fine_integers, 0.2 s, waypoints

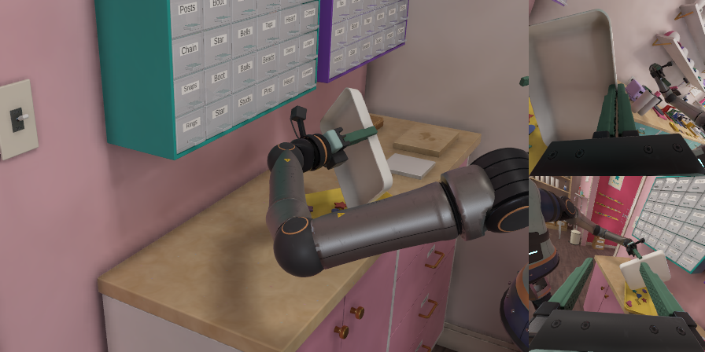R 442 -98 326, -26 96 -7, 93 27 25, 80. L 507 245 240, 44 -90 2, -65 -30 70, 3. Camera -673 757 693, 89 -22 -40, -24 -97 1
44202,-9797,32649,-8993,-15360,-11695,8000,50674,24530,23968,16089,-2838,9808,252

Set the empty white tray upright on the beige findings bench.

44189,-9800,32657,-8996,-15364,-11697,8000,47756,25238,23968,17542,-3677,9537,78
